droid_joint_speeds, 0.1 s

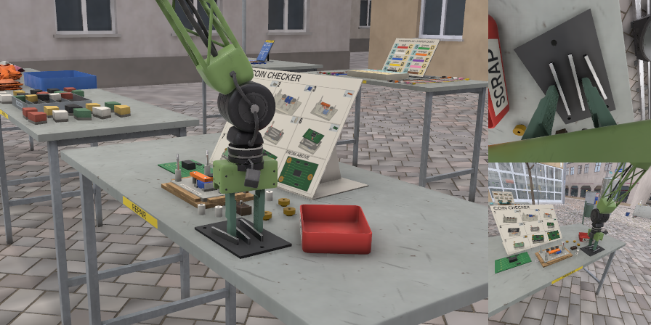R joints 15 41 108 0 31 -97, 799 -201 859, 0 0 -100, -99 15 0, 43. Torso joints 603. Base. Camera 264 -1069 1245, 51 83 -24, 85 -52 0

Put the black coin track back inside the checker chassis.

[0.00, 0.00, 0.00, 0.00, 0.00, 0.00, 0.81, 0.000, 0.000, 0.000, 0.00]
